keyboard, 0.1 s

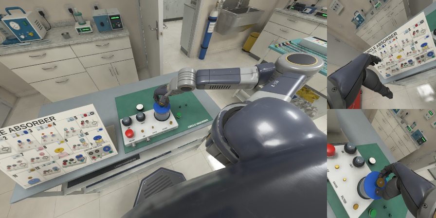R -8 466 377, 2 100 -1, -75 2 66, 33, tips 15 23 124, 24 71 125, 6 71 125, -10 40 66, -21 39 59. L -464 319 -11, 0 100 0, 50 0 -86, 96, tips 15 12 123, 21 -106 124, 4 -106 125, -13 -107 122, -28 -104 102. Base. Head -30 54. Camera 629, 0 81 59, 100 0 0

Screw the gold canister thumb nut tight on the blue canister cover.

R> w1 q7 x1
